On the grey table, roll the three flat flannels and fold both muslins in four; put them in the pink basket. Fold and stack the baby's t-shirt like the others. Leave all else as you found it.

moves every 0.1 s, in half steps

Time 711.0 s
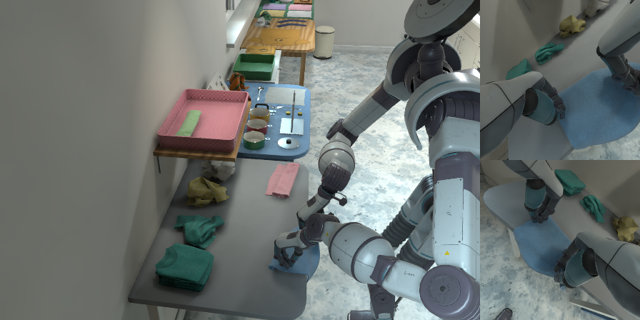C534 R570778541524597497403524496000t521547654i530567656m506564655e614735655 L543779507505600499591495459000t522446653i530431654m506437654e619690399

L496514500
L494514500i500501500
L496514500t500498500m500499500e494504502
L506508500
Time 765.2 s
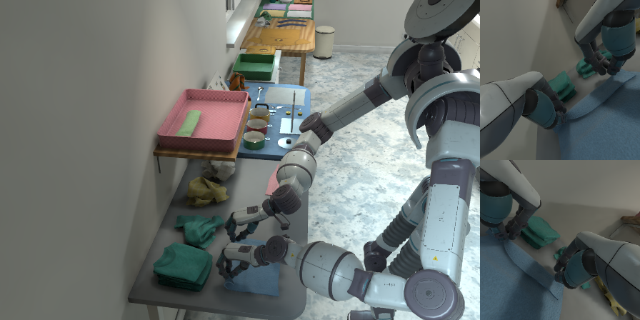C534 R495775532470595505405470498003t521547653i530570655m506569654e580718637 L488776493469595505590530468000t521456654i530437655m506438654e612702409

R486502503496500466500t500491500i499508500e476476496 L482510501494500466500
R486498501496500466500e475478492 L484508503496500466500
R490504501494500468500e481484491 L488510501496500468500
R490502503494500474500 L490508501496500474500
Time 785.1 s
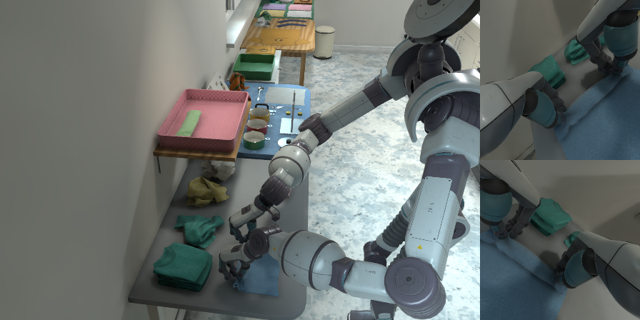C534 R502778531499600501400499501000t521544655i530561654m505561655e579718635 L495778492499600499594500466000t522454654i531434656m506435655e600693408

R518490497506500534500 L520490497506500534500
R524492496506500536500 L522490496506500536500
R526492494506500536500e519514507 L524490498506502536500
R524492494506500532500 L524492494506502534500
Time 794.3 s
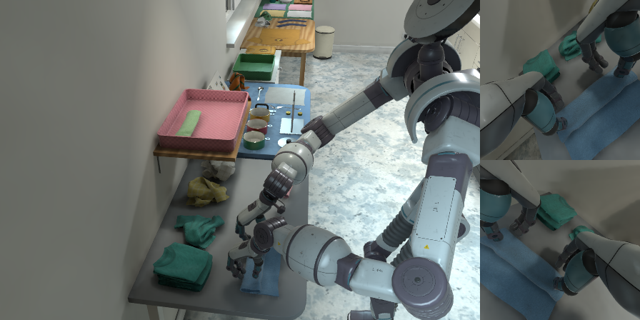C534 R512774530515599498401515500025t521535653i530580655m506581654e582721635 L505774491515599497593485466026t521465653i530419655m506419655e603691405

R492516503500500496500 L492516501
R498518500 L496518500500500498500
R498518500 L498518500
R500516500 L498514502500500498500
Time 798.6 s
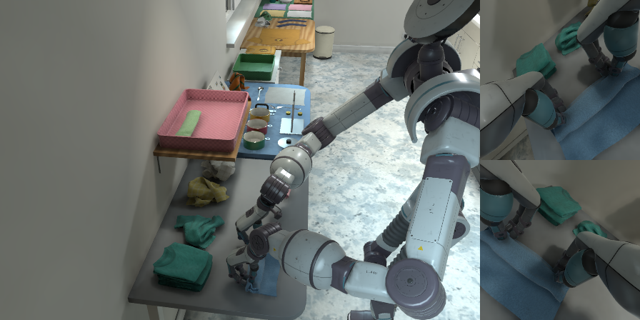C534 R511781530518598497402518500000t521547654i530565656m506564655e583722634 L504781491518598496592482466001t521456654i530434655m505436655e601695408

hold
R500500500 L500502498500500502500
R504494500503500508500 L504494498501500510500
R508486497503500518500 L508488497503500518500
R510482497504500524500 L512482497504500524500
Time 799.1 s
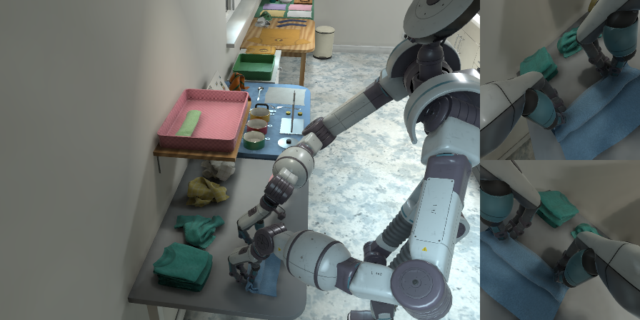C534 R512779529510599498401510500000t521548654i530565656m506564655e584722635 L505780491510599498594489466001t521456654i530434655m505436655e604694407

R512482499506500524500 L512482497504500526500
R516484499506498528500 L516484497504500528500
R522488496506500532500e515508511 L522488494506500532500
R526490494506500534500 L526488494506500534500
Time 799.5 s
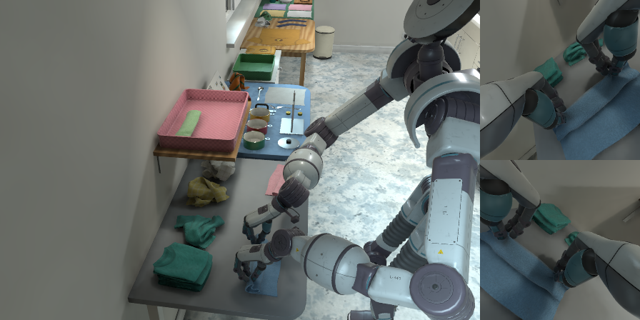C534 R514776529490599502401490500000t521548654i530565656m506565655e587724637 L507776490490599501594510466000t521456654i530434655m505436655e613692402

R526488494506500534500 L528488496506502534500
R528492496506500532500 L528490496504502532500
R530494496506500528500 L530494496504500530500e570516493
R532496494506500526500 L530496496506500528500e576524499
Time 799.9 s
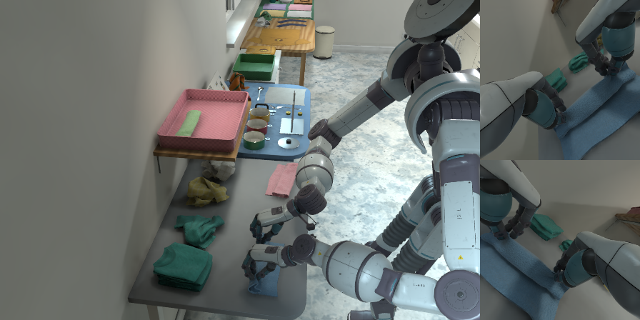C534 R519773528469595505405469499000t521548654i530565656m506565655e591727639 L512774490469595505589531467000t521455654i530434655m505436655e626693399

R530496494506500526500 L530496494506500528500e585536508
R530500494506500526500 L532500494504500524500
R530500494506500522500e510510495 L530502494504500522500
R530504494505500520500e510508493 L528502496504500522500
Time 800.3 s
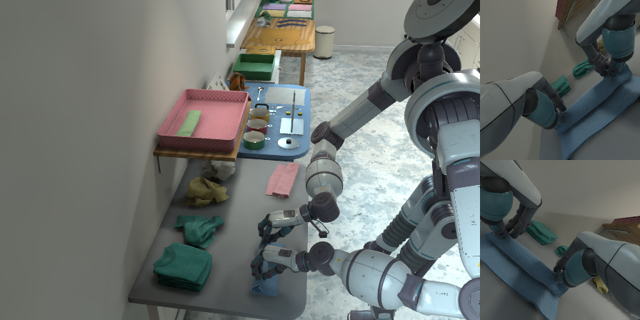C534 R524772527454588508411454498000t521548654i530565656m506565655e594730638 L518773489454589508583546468000t521455654i530434655m505436655e643700401

R526504494503500518500 L528506494501500520500
R518504497503500512500 L520504493501498512500
hold
hold
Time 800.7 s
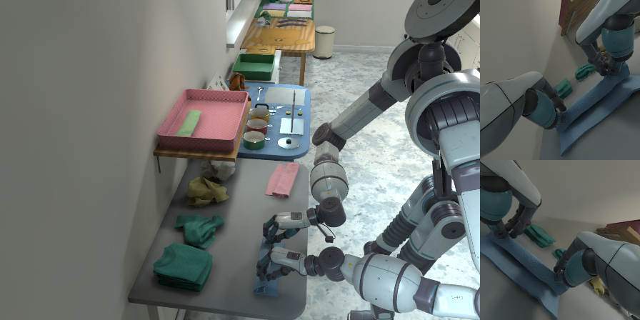C534 R527772527448585509415448497000t521548654i530565656m506565655e595731637 L521773488448585509579552469000t521455654i530434655m505436655e655707406

L498504500
hold
hold
R512502499502500506500 L510502499501500508500
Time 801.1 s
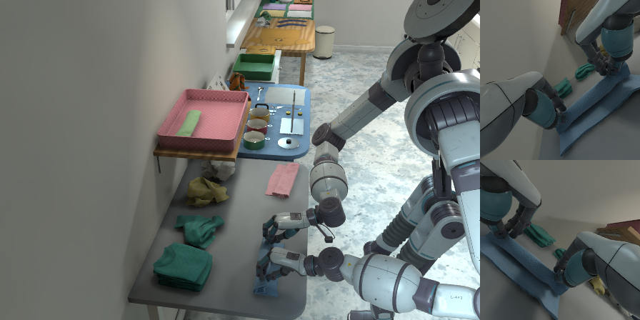C534 R527772527448585510415448497000t521548654i530565656m506565655e595731637 L520773488448585509579552468000t521455654i530434655m505436655e655707406

R522506496503500512500 L520506497503500512500
R528510494503500516500 L530512496503500514500e584548552
R528508496503500516500 L530506494503500514500
R524510496 L526510494501500510500
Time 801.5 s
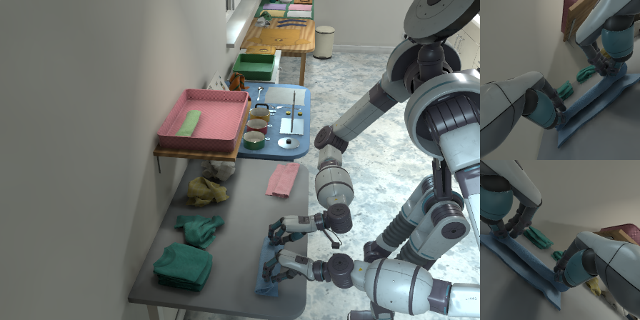C534 R532774526440579511420440496000t521548654i530565656m506565655e598733636 L525774487440579510574560470000t521455654i530434655m505436655e670715415

R518508497500500504500e506502496 L520510495500500506500
R514508497500500504500e504500496 L516510497500500504500
R516508497500500502500e506502498 L516510497
R516508497500500494500e506506500 L514506499500500496500
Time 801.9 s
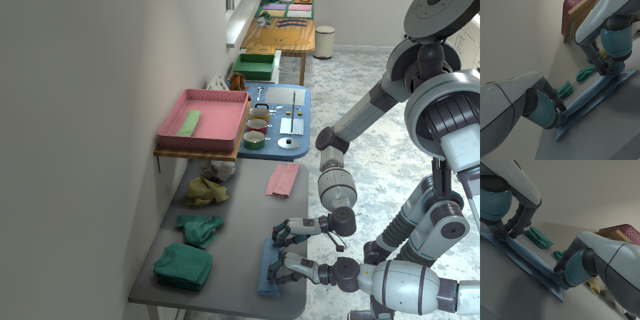C534 R535775525438578511421439496000t521548654i530565656m506565655e599734636 L529776487438578510573561470000t521455654i530434655m505436655e679719422

R510502499499500488500e502502502 L508500499497500488500
R506504500497500484500e502500504 L504502500497500484500
R504504498497500482500 L504504498497500482500
R506504500497500482500 L506504500497500482500
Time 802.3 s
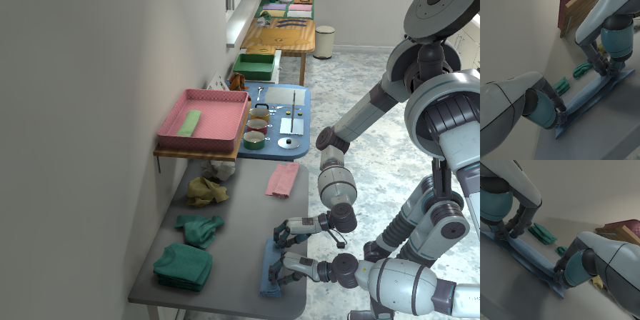C534 R537776525448585510415448497000t521548654i530565656m506565655e600734636 L530777486447584509579553469000t521455654i530434655m505436655e669710411

R506502500497500482500 L506500500497500482500
R506502500497500482500 L504502502497500482500e428442449
R502500500497500484500 L502502500497500482500
R500500500497500490500 L502502498
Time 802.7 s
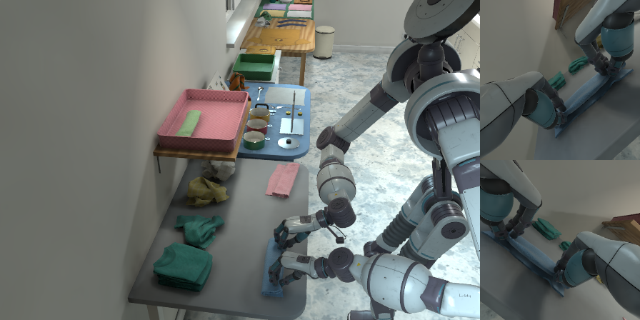C534 R538777525457590508410457498000t521548654i530565656m506565655e600734637 L532778486457590507585542468000t521455654i530434655m505436654e656699401

hold
R502500500500500498500
hold
hold
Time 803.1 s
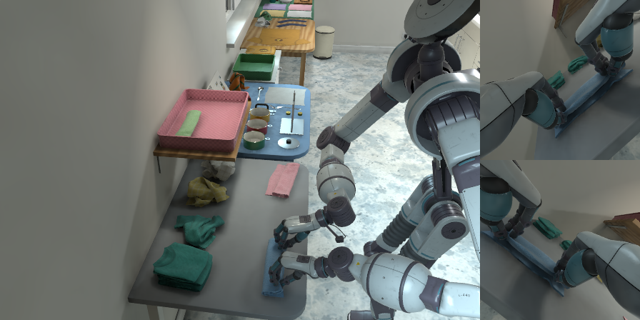C534 R539777525459591508409459498000t521548654i530565656m506565655e600734637 L532778486458590507585542467000t521455654i530434655m505436654e654697400

hold
R502500500 L502500498500500498500
R508500497500500498500 L508500497
R510500497 L510500499500500498500
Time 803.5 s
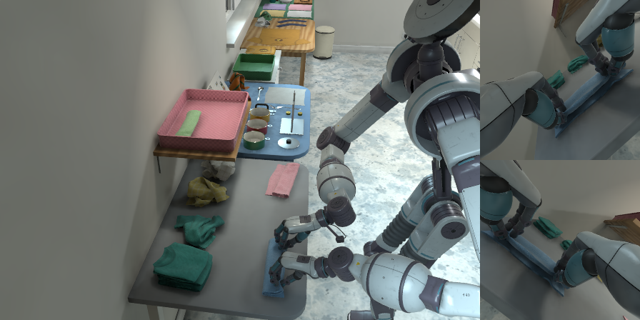C534 R539777525459591507409459498000t521548654i530565656m506565655e601735637 L533778486459591507585541467000t521455654i530434655m505436654e654696399

R510500497500500498500 L510500499500500498500
hold
hold
L500502500
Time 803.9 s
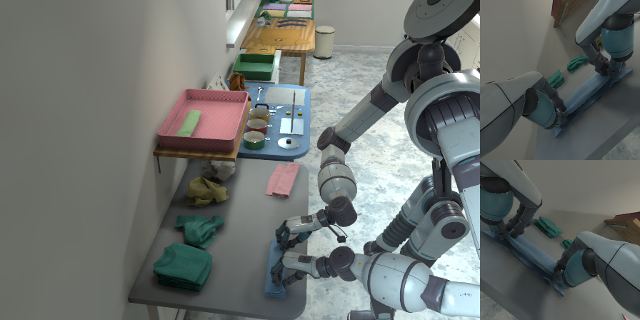C534 R540777524460591507408460498000t521548654i530565656m506565655e601735637 L534778486459591507585540467000t521455654i530434655m505436654e654695398

hold
hold
Rt501507498i500496498m500501499 Lt501493498i499502499m501499500
Rt501497499i500508501m500508500 Lt501501499i499494500m500492500
Rt500490499i500511499m500513500 Lt501506499i500488500m500487500
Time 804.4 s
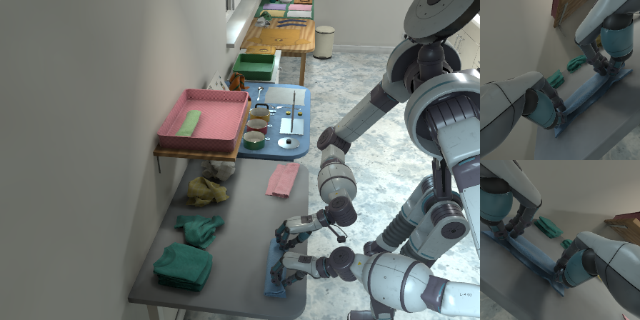C534 R540777524460591507408460498000t521548654i530568656m506567654e601735636 L534778486459591507586540467002t521455654i530432655m506433654e654695399

Rt500489500i500514500m500511500 Lt501508500m500488500
Rt500492500i500507499 Li500493500m500493500
Rt500497500 Li500498500m500498500
hold
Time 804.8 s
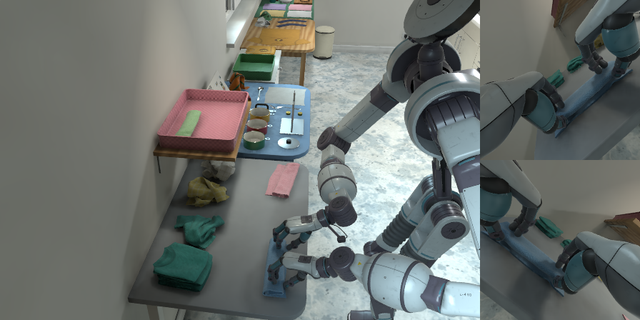C534 R540777524460591507408460498020t521538653i530578655m506578654e601735636 L534778486459591507586540467021t522463654i530421655m506422654e654695399

Lt499500500
hold
Lt500499500
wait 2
R504498500497500492500e494496500 L502496500499500492500
R508496499497500484500 L506494500497500484500
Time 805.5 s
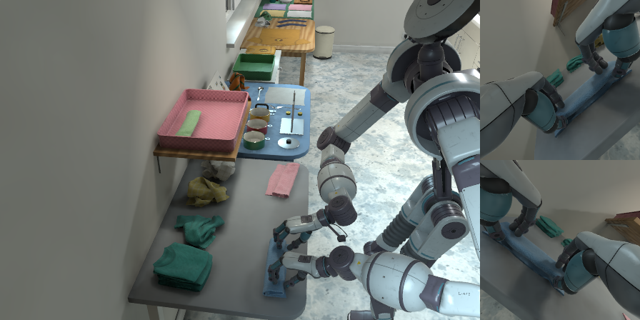C534 R541777524463593507407463498020t521538653i530578655m506578654e601735637 L534777486462592506587538467020t521462654i530421655m506422654e653694398

R508494499497500480500 L506492500497500480500
R508496499497500480500 L508496499497500480500
R506494500497500480500 L506494500496500478500
R504494500496500478500 L504496498496500478500
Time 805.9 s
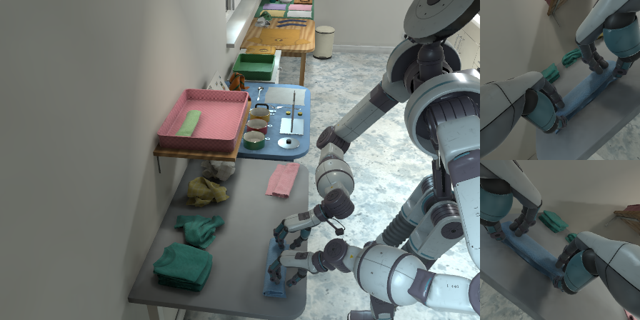C534 R543776524476597504403476499020t521538653i530578655m506578654e601735637 L536777486476597504591524467020t521462654i530421655m506422654e641684393

R500496500496500478500 L502496498496500478500
R498496498496500478500e490494499 L500496500496500478500
R500496498497500486500 L500496500497500486500
L500498500
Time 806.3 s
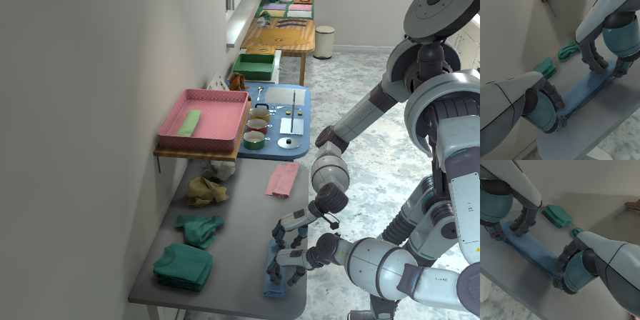C534 R543775524488599502401488500020t521538653i530578655m506578654e599734637 L537776485487599501593512466020t521462654i530421655m506422654e633678391

L502500500500500498500
hold
hold
hold
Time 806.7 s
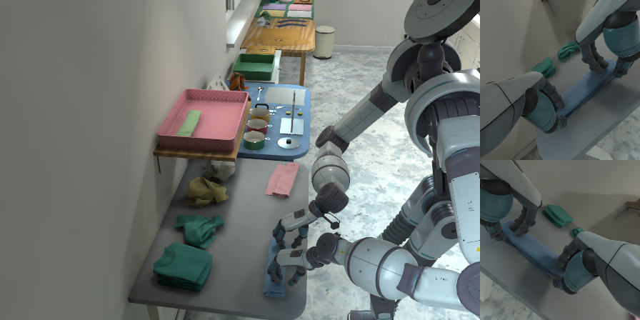C534 R544775524488599502401488500020t521538653i530578655m506578654e599734637 L537776485488599501593512466020t521462654i530421655m506422654e632678391

R498496502500500498500t500498500i500502500m500502500 L498496500500500498500t500502500i500499500m500499500
R496492502500500496500t500495500i500505500m500505500 L498490500500500496500t500505500i500495500m500495500
R494488500500500496500t500492500i500508500m500508500 L496488502500500496500t500508500i500492500m500492500
R496488500500500494500t500490500i500510500m500510500 L496488502500500494500t500510500i500490500m500490500
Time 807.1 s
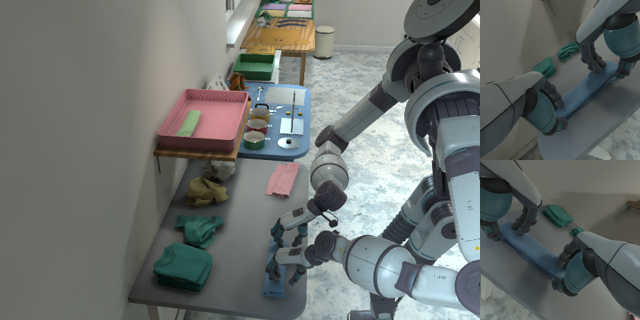C534 R543774524490599502400490500033t521531653i530585655m506585654e599733637 L537774486490600501594510466032t521468654i530415655m506415654e631677391

R496488500500500494500t500489500i500511500m500511500 L496490500t500511500i500490500m500489500
R494488500t500489500i500511500m500511500 L494488500500500496500t500511500i500490500m500489500
R492492501500500496500t500489500i500511500m500511500 L492492501498500496500t500511500i500489500m500489500
R490494503t500489500i500511500m500511500 L488492501t500511500i500489500m500490500
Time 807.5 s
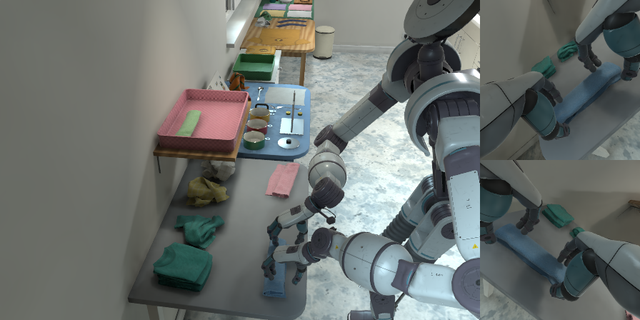C534 R542772524493600502400493500062t521517653i530599655m506600655e597733636 L535772486493600500594507466060t521482654i530401655m506401654e629676391

R488496503t500490500i500510500m500509500 L486496503500500498500t500511500i500490500m500490500
R488496503500500498500i500506500m500506500 L488498503
R486496503 L486496503500500498500
R486496503498500498500 L486494501500500498500
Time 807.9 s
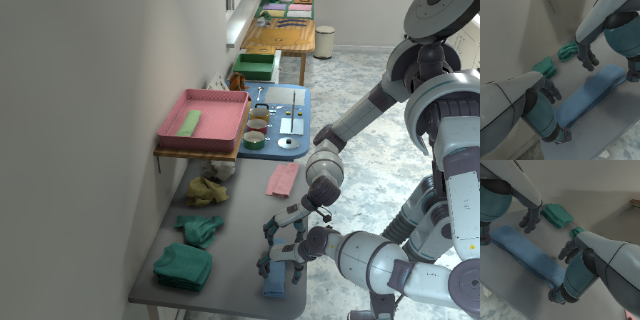C534 R539771525494600502400495500077t521510653i530607655m506607654e596732636 L533772486494600500594505466077t521491654i530394655m506393654e627677392

R486496503 L488496503500500496500
R486496503500500498500e488492501 L488496503
R486496501500500498500e488490499 L488496503
R488496501 L486496501500500498500
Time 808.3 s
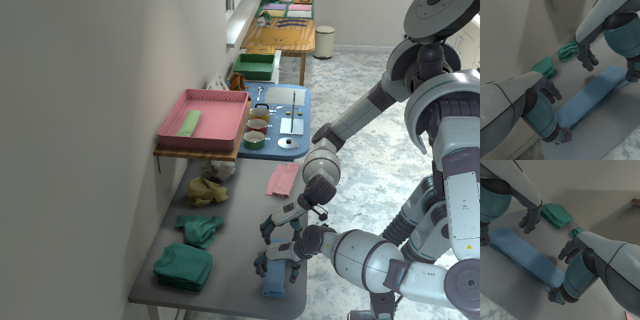C534 R537770525496600501400496500077t521509653i530607655m506607654e595731636 L530771487496600500594504466077t521491654i530394655m506393654e625678392

R494496500
hold
R500500500
hold
R500502500500500498500t500498500i500501500m500501500 Lt500502500i500497500m500498500
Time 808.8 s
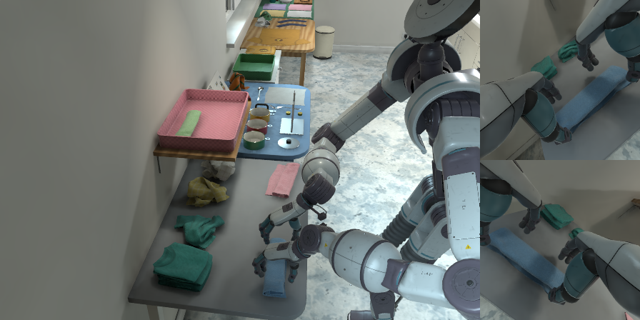C534 R536770525496600501400496500077t521509653i530607655m506607654e595730637 L530771487497600500594503466078t521491654i530393655m506393654e625678393

R498508500t500497500i500503500m500503500 L498508500t500503500m500497500
R496516502500498498500 L498518500500498500500
R494522502 L500524502500496498500
R494524502500498498500 L500522502
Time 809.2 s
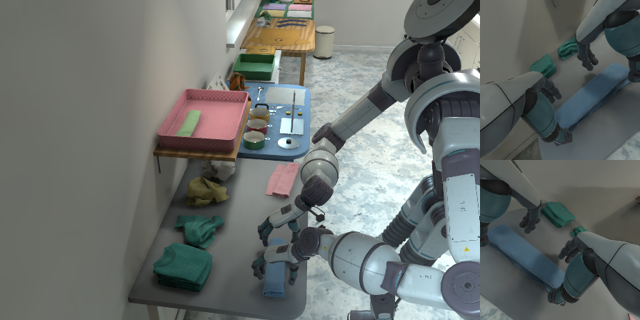C534 R535773525497600501400497499083t521507653i530610655m506610654e595731637 L529774487497600500595502468083t521494654i530391655m505390654e625681394

R494522500500496498500 L498520500500496498500
R496522500 L498522498
R496518500 L500520498
R500518500e500500504 L502518500
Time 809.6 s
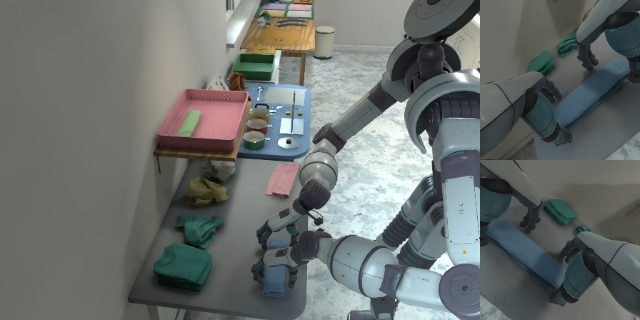C534 R535778525498600501400498497083t521507653i530610655m506610654e596731637 L529778487498600500595502469083t521494654i530391655m505390654e626685395

R500516500 L500516500
R500516502 L500516500
R500516500 L500516500
R500514500 L500514500
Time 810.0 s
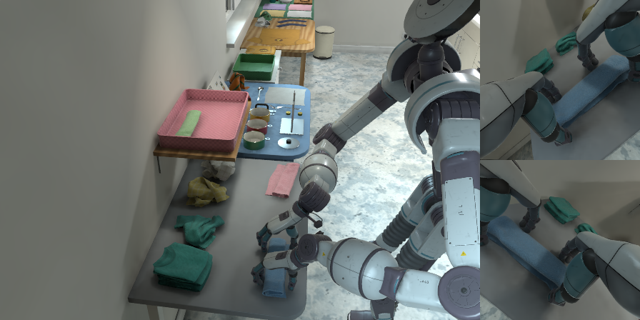C534 R535781525498600501400498497083t521507653i530610655m506610654e596732637 L529781487498600500595502469083t521494654i530391655m505390654e626687396

R500510500 L500510500
hold
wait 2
Rt500504500i500498500m500496500 Lt500498500i500502500m500504500
Rt500507500i500494500m500493500 Lt500495500i500506500m500507500
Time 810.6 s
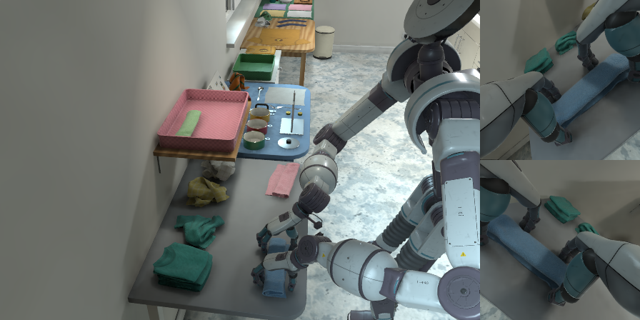C534 R535782526498600501400498497081t521507653i530610655m506609654e597732637 L529782487498600500595502469082t521493654i530391655m505391654e626688396

Rt500510500i500491500m500490500 Lt500491500i500509500m500510500
Rt500511500i500490500m500490500 Lt500490500i500510500m500510500
Rt500510500i500490500m500490500 Lt500491500i500510500m500510500
Rt500509500i500489500m500489500 Lt500491500i500511500m500511500
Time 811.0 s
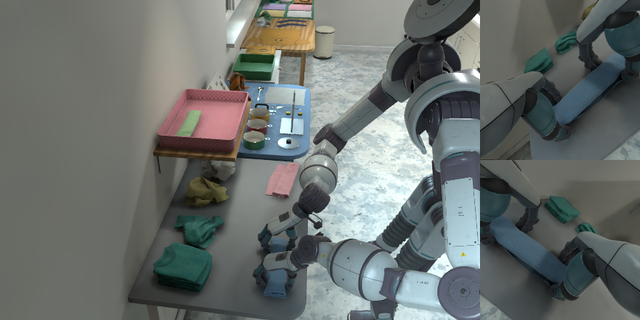C534 R535782526498600501400498497056t521520653i530598655m506596655e597732637 L529782487498600500595502469059t521483654i530403655m506404654e626688396

Rt500509500i500489500m500489500 Lt500491500i500511500m500511500
Rt500508500i500494500m500495500 Lt500490500i500506500m500505500
Rt500503500i500495500m500496500 Lt500496500m501500500
Rt500503500 L500502500t500497499i500505499m500502500
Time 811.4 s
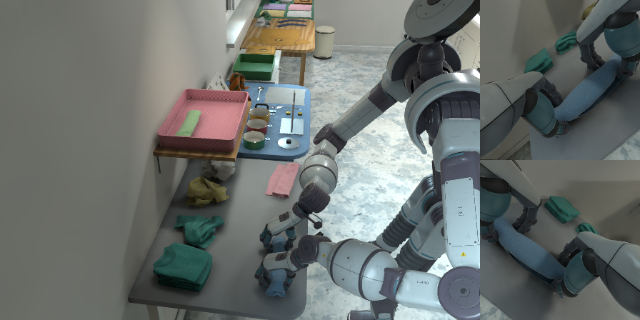C534 R535782526498600501400498497038t521529653i530587655m506587655e597732637 L529782487498600500595502469041t521474654i530412655m506412654e626688396

Rt500502499i500496499 Lt501494498i500508498m500505499
Rt501507498i500494498m500497499 Lt501493498i500508498m500506499
R502500500t501507499i500494499m500496499 Lt500494499i500505499
L502500500t500496500m500502500
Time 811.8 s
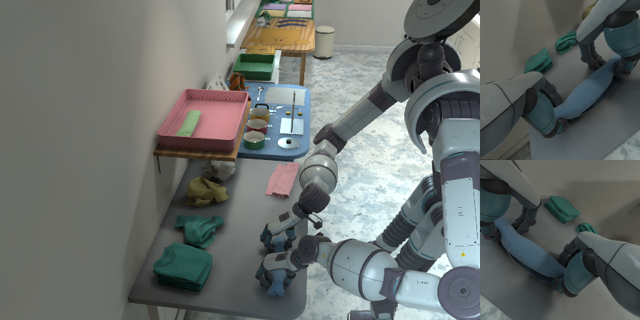C534 R535782526498600501400498497027t522534652i530581654m506583654e597732637 L529782487498600500595502469028t522468652i530420653m506418654e626688396

Li500502500m500502500
Rm500499500 Lt500498500i500502500m500502500
R502502500t499499500 Lt500499500m500502500
Rt499498500 L502500500t500501500
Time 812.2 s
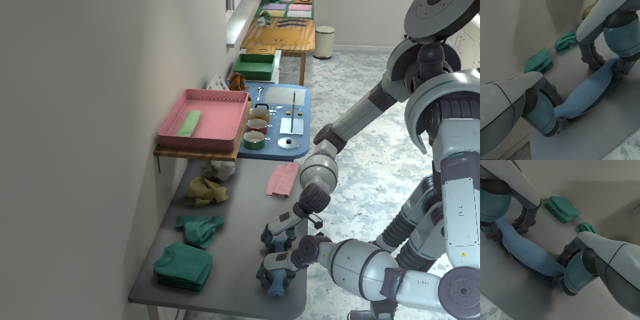C534 R535782525498600501400498497024t522536652i530580654m506581654e597732637 L530782487498600500595502469025t522466652i530422653m506420654e626688396

R502500500 Li500501501
Ri500500501 Lt500501501i500500501
R502500500t500499501m500500501 L502500500t500501501
Le496494498
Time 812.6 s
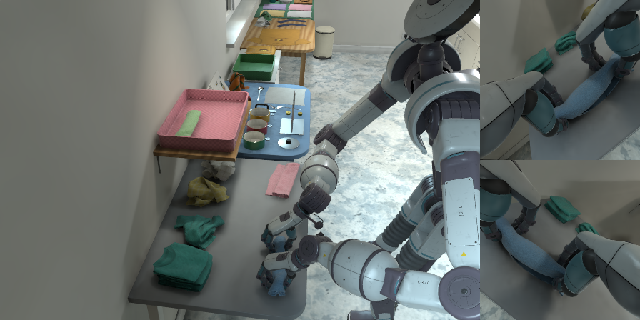C534 R535782525498600501400498497026t522534653i530580655m506581654e597732637 L530782487498600500595502469027t522468653i530421654m506420654e627688396

Rm500499500 Li500501500m500502501
R502500500t500501500i500499500m500498500
L502502498t500499500
Li500502500
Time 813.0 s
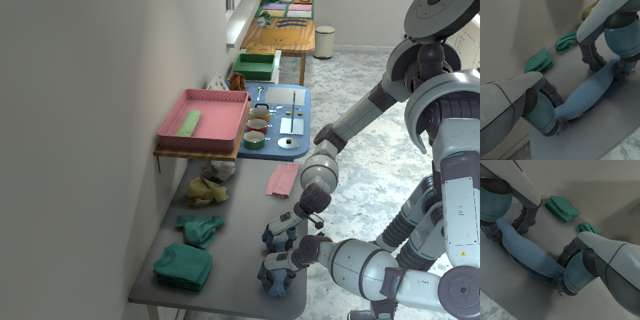C534 R536782525498600501400498497026t522534653i530580655m506580655e597732637 L530782487498600500595502469026t522468653i530422655m506422655e626687396

R502500500i500499500m500499500 L502500500
L502500500m500501500
Rt500501500 Lt500499500
Lm500502500
Ri500499500m500499500 Li500502500
Rt500504499i500496499m500498499 Lt500495499i500504499m500502499
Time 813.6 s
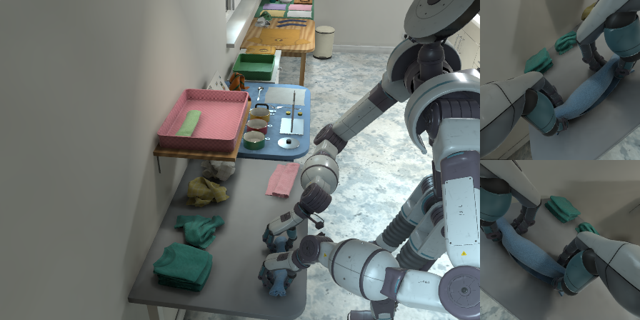C534 R536782525498600501400498497024t522534653i530579655m506579655e597732637 L530782486498600500595502469024t522468653i530423655m506423655e626686396

Rt500506499i500495499m500497499 Lt500493499i500505499m500503499
Rt500506499
Lt500495499i500504499
Rt500504499i500497499m500498500 Lt500495499m500502499
hold
L500502500
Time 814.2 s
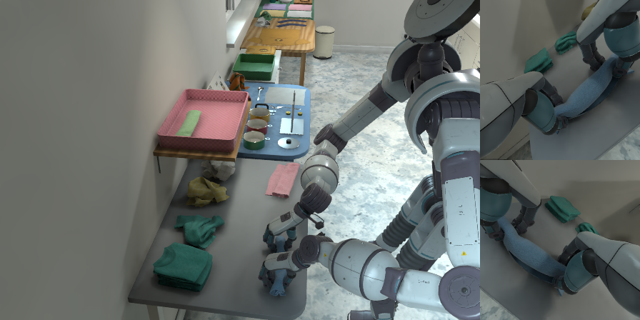C534 R536782525498600501400498497016t522539652i530575654m506576654e597732637 L530782486498600500595502469016t522463653i530426654m506425654e626686396

Lm500502500
hold
R500498500 L500498500i499503499
R498492500 L498492500i499504499
R498488500500500502500 L498488500500500502500
R498486500 L496486500
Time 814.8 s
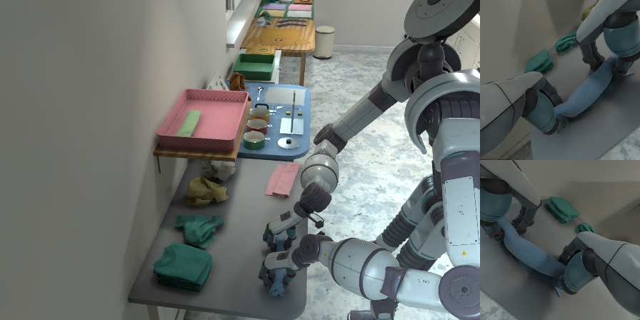C534 R536780525498600501400498497016t522539652i530575654m506576654e597732637 L530781487498600500595502469016t522463653i529427654m506426654e626686395

R498486500 L498486500500500502500t500495499m500502499
R496486500500500502500 L498486500
R496484500 L496484500500500502500
R494478500500500502500e488492503 L494478502500500502500
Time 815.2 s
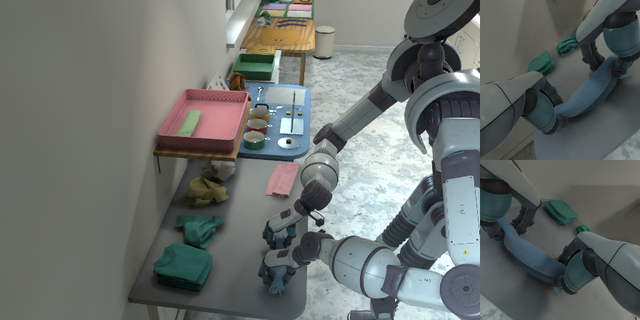C534 R535778525497600501400497497016t522539652i530575654m506576654e597732637 L530778487496600500595503469015t522462653i529427654m506426654e626684395

R490472501500500504500e484488503 L490472503500500504500
R490472503 L490472501500500504500
R492474501500500504500 L490474501500500504500
R490472501 L490474501500500504500
